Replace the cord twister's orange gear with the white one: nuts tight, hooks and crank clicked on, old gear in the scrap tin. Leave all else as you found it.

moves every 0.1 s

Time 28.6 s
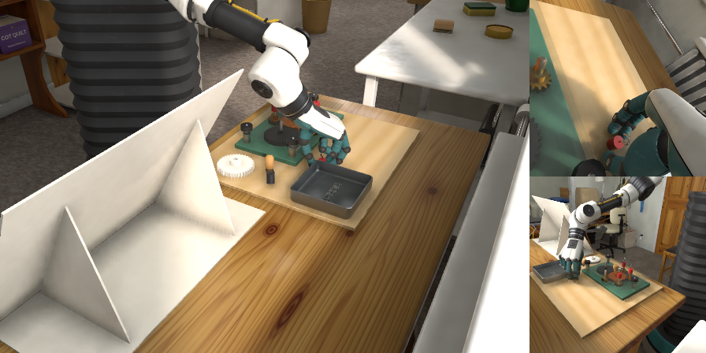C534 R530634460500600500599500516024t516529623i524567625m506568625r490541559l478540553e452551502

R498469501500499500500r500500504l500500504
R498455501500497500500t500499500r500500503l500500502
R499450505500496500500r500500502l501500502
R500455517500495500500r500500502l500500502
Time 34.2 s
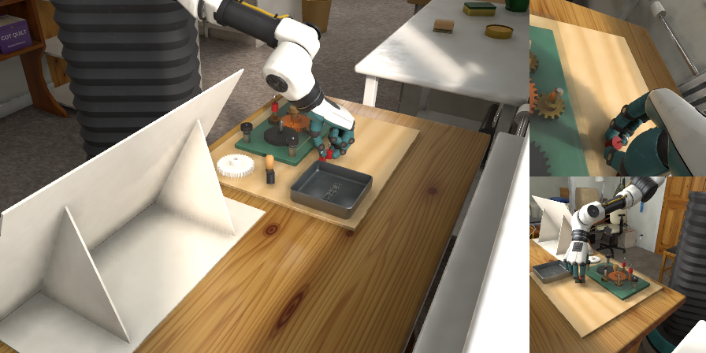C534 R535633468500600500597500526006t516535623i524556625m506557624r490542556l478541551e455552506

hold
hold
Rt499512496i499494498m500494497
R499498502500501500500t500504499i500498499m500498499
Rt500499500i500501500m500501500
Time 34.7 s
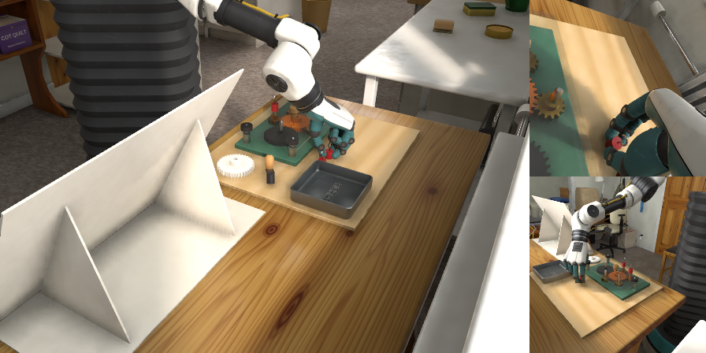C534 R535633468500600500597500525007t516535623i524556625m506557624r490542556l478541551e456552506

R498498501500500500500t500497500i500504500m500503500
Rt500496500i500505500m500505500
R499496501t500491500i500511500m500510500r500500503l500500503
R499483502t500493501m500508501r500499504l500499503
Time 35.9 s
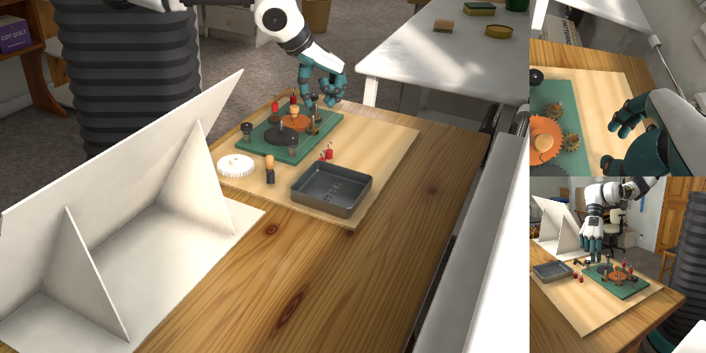C534 R528611484500600499595500530029t515525624i524568626m506568625r490540566l478540559e429553495

R479501555501498500500
R480501553500497500500l500499501
R482501549
R486501538501498500500
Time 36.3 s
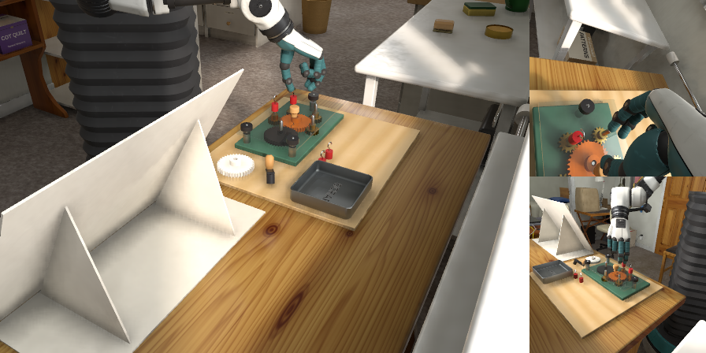C534 R520611505500600499594500533029t515525624i524568626m506568625r490540566l479539560e418558499

R491500525
R495500512
R498499505
R500499502
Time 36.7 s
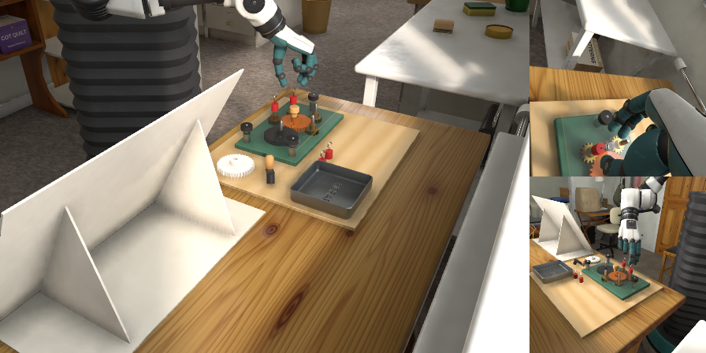C534 R517612511500600500594500534029t515525624i524568626m506568625r490540566l479539560e415561502

hold
hold
hold
R500512501
R501524500
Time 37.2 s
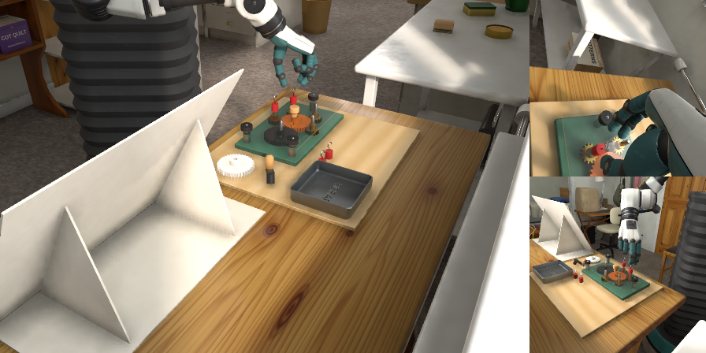C534 R517613512500600500594500534029t515525624i524568626m506568625r490540566l479539560e415562503

R501527501
R501520501499500500500
R500511501
hold
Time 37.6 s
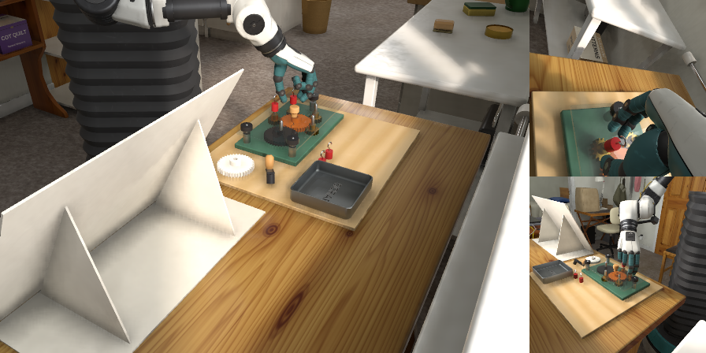C534 R518622512500600500594500534029t515525624i524568626m506568625r490540566l479539560e416566509

hold
hold
Rt500511500i500489500m500489500
Rt500505499i499497499m500498499l500500499
Rt500503500i500495500m500496500l501500500
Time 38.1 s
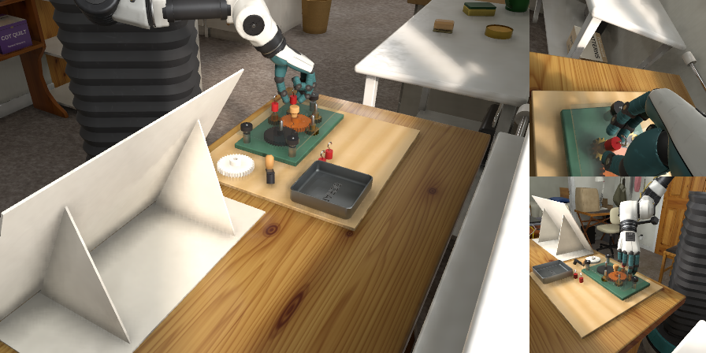C534 R518622511500600500594500534016t515531624i524562626m506562625r490540566l479539560e416566509

Rt500503500i500495500m500495500
Rt500502500i500496500m500496500
Rt500504500i500496500m500496500
Rt500503499i499497499m500498499
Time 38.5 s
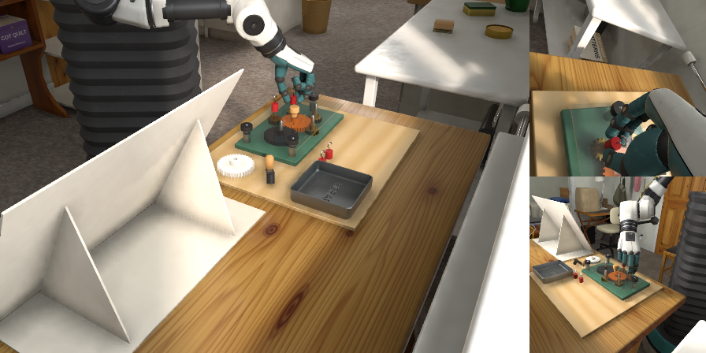C534 R518622511500600500594500534011t516533624i524559626m506559626r490540566l479539560e416566509

Rt500510497i499494498m500495498r500501498l500501498
Rt501517494i498491497m500492496r500500497l500500497
Rt502518494i498491497m500491496r500500497
R500495501i498491497m500490496r500500497l501500497
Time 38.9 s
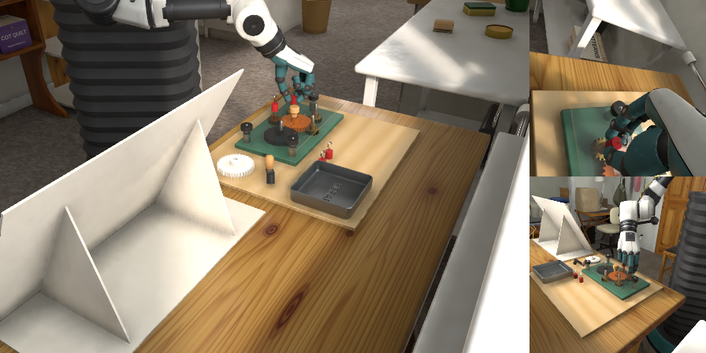C534 R518622511500600500594500534007t516536624i523556625m506558625r490540563l479539557e416566509

R500489501t501517494r500500497
R500482500r500500497l501501498
R501476498m499490495r500500497l500500498
R507479488
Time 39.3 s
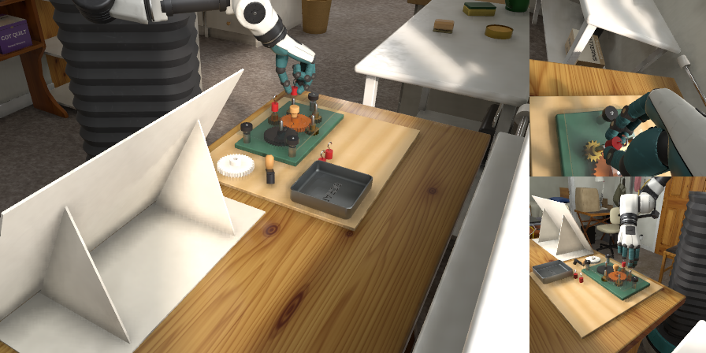C534 R518615511500600500594500534007t516536624i523556625m507558625r490540560l479540554e416563505

R518488473500501500500r500501497l500500498
R526496461
R529498455500502500500
R529498455r499501499l500501499
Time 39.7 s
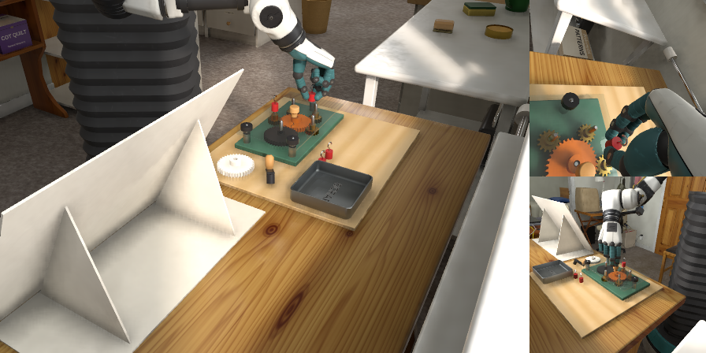C534 R528614495500600500595500532007t516535624i523556625m506558625r490541557l479540552e426559501

R528498455500501500500
R526501459500501500500
R522507464r500501499l500501499
R515516476499501500500
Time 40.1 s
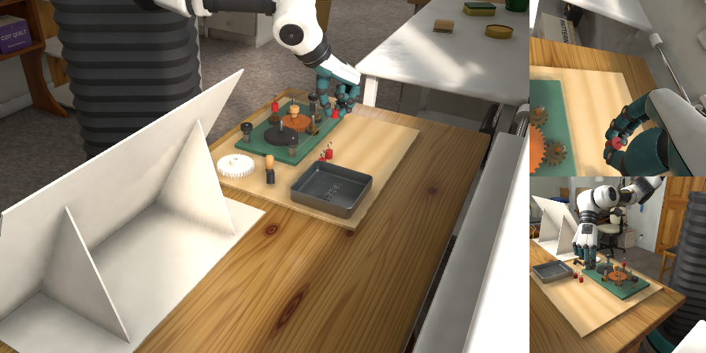C534 R538616478500600501595500531007t516535624i523556625m506558625r490542556l478541551e443555502

R507525488
R501531498
R499532501
R499528501
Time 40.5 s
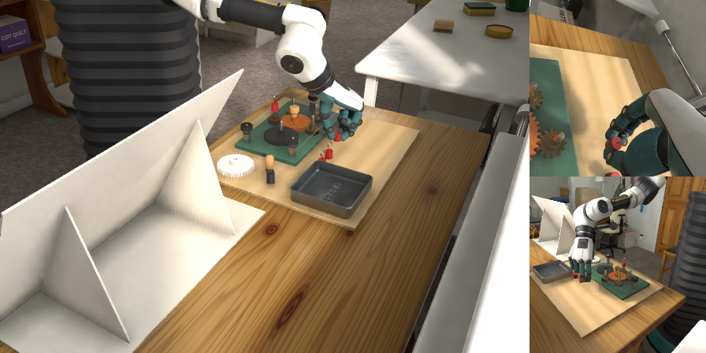C534 R540629477499600500595500531007t516535624i523556625m506558625r490542556l478542551e453555507

R499520501
R499510501
R499503501
hold
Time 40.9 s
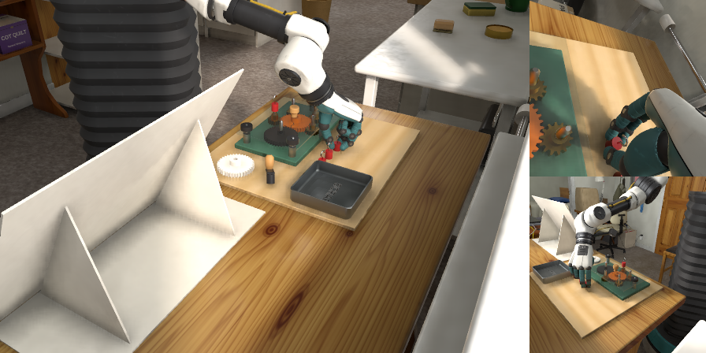C534 R540633476500600500595500531007t516535624i523556625m506558625r490542556l478542551e458553510

hold
Rt500513496i499494498m499493497r500501500
Rt500504499i500498499m500497499
Rt500499500i500501500m500501500r500499500
Rt500497500i500503500m501503500r500499500
Rt500496500i500505500m500505500
